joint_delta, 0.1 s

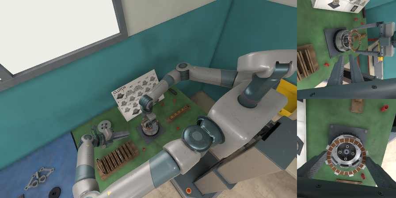R joints 77 -16 -94 85 78 -88 13, 427 247 143, 0 -1 -100, -100 2 0, 114. L joints 88 90 -109 101 -39 70 -10, 413 437 218, -3 -78 -62, -1 -62 78, 16. Torso joints 816. Base. Camera -1 473 1065, 53 -30 -80, -57 -82 -8

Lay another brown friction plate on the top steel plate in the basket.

R470500475481474524485490 L532533556576272532670500 B500500500
